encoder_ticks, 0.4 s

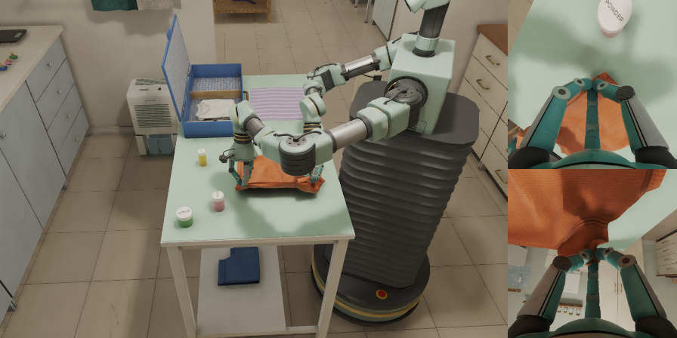R joints 65 -12 -85 96 91 -73 -55, 268 310 923, -23 61 -76, -97 -6 24, 3, tips 0 -6 148, 9 7 148, -9 7 148. L joints 83 56 -91 97 118 -119 -89, 480 402 912, -8 23 -97, 98 17 -4, 1, tips 0 9 148, 8 -4 149, -7 -4 149. Torso joints 378. Base. Camera 55 1318 1855, 29 -69 -66, -92 -38 -1
2793,1907,1082,3135,3088,1222,1421,3,0,-6,148,9,7,148,-9,7,148,2996,2687,1016,3153,3396,693,1039,1,0,9,148,8,-4,149,-7,-4,149,378,0,0,2048

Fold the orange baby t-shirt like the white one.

2818,1941,1072,3163,3117,1198,1430,0,0,6,142,-3,-2,141,3,-2,141,3019,2611,952,3116,3424,629,1119,0,0,-3,142,-6,4,140,9,6,140,378,0,0,2048
